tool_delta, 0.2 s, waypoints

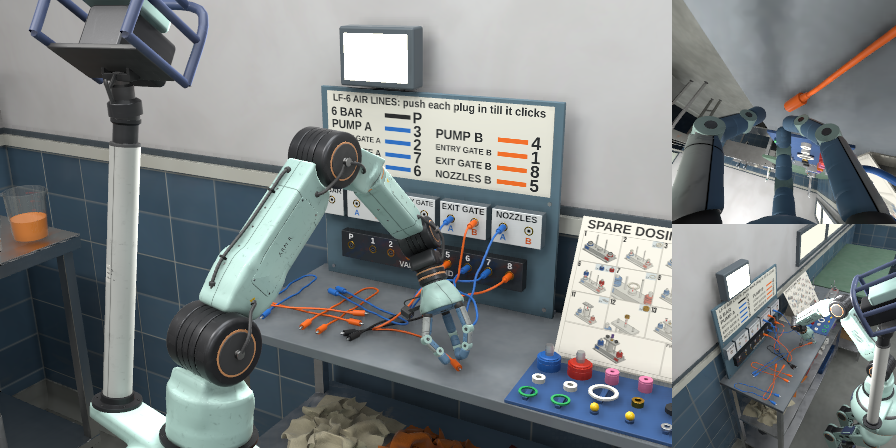R 221 777 1451, 27 82 -51, 91 -6 41, 16, tips 0 -32 147, 7 3 146, -8 4 147. Base. Camera 1677, -1 32 95, 100 3 0

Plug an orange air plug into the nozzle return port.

R510505496504500506499t500500500i498500499m500500500 B500500500
